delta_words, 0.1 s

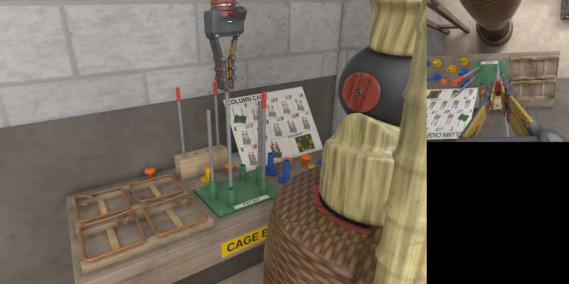R 29 125 793, 0 100 0, -88 0 -47, 10. Base. Camera 518, -2 35 94, 100 5 0

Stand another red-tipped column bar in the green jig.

R left 1 down 1 away 1 tipaway 0 close 10 B500500500
